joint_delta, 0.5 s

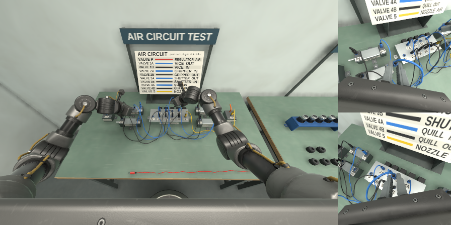R joints 40 1 -20 70 -51 -56 36, 692 -34 178, 50 40 -77, 63 -78 0, 12. L joints 34 32 -28 96 -65 -40 69, 620 221 183, 54 -35 -77, -54 -84 0, 12. Torso joints 936. Base. Head 0 52. Camera 131 0 775, 62 0 -79, 0 -100 0

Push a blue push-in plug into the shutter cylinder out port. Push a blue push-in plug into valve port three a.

R501500499496503502498488 L500499500497502501497488 B523500500
